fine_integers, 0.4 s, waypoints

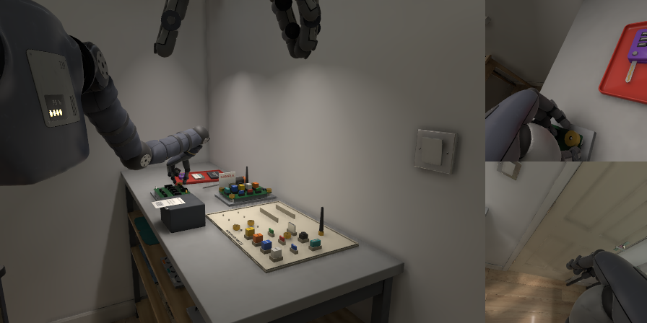R 401 -270 453, 0 0 -100, 100 0 0, 96, tips 15 -12 123, 21 106 124, 4 106 125, -13 107 122, -28 104 102. L 213 747 47, 0 0 -100, 93 -36 0, 16, tips 15 -25 124, 15 -69 125, 6 -44 74, -10 -40 66, -21 -39 60. Base. Camera 390 -574 414, 6 97 -21, 100 -6 0
40057,-26950,45340,-22215,-22205,-1,9600,1495,-1205,12306,2111,10564,12424,395,10632,12532,-1254,10668,12163,-2814,10436,10223,21347,74665,4667,-25887,-17760,-50,1568,1480,-2537,12416,1544,-6858,12507,629,-4352,7366,-995,-4003,6583,-2136,-3914,5965,0,0,0

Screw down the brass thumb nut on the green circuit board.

39975,-26976,45360,-22213,-22205,-2,9600,1492,-1200,12307,2112,10562,12425,393,10631,12533,-1256,10666,12164,-2815,10434,10224,21229,74629,4212,-25357,-18504,34,1476,1484,-2726,12417,1501,-6760,12496,626,-4376,7433,-998,-4010,6573,-2114,-3914,5967,2,5,-6
